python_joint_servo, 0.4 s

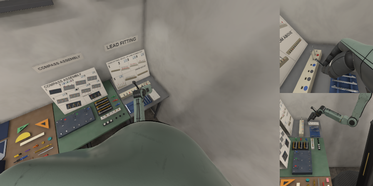R joints -17 6 99 -24 -63 85, 668 129 902, 44 39 -81, 62 -78 -5, 0, tips 19 47 148, 22 66 150, 8 54 77, -13 51 68. Torso joints 721. Base. Head 14 56. Camera 98 17 1689, 54 14 -83, 25 -97 0
arm.servo_j([-0.305, 0.099, 1.720, -0.423, -1.094, 1.484])
arm.gripper.move(0.000)
arm.move_thumb(0.019, 0.047, 0.148)
arm.move_index(0.022, 0.066, 0.150)
arm.move_middle(0.008, 0.054, 0.077)
arm.move_ring(-0.013, 0.051, 0.068)
torso.move(0.721)
base.move(0.000, 0.000, 0.000)
head.move(0.250, 0.980)

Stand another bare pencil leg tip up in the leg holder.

arm.servo_j([-0.241, 0.110, 1.515, -0.414, -0.552, 1.778])
arm.move_thumb(0.020, 0.056, 0.145)
arm.move_index(0.023, 0.058, 0.147)
arm.move_middle(0.008, 0.054, 0.076)
arm.move_ring(-0.013, 0.051, 0.069)
